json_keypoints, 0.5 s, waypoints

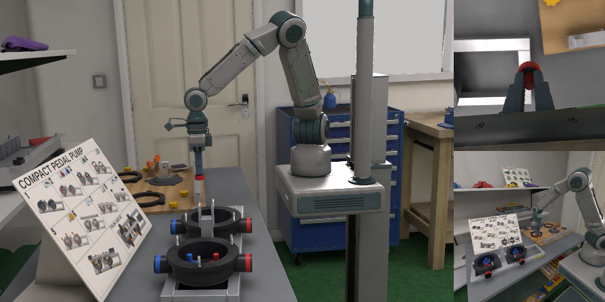R 457 174 1012, 0 0 -100, -4 -100 0, 11. Base. Camera 434 1627 1399, -5 -97 -22, -100 6 -4
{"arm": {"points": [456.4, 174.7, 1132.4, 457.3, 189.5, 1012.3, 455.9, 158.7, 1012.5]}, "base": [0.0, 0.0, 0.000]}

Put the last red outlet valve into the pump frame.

{"arm": {"points": [412.0, 360.5, 1132.4, 412.4, 370.2, 1012.4, 411.5, 350.3, 1012.4]}}
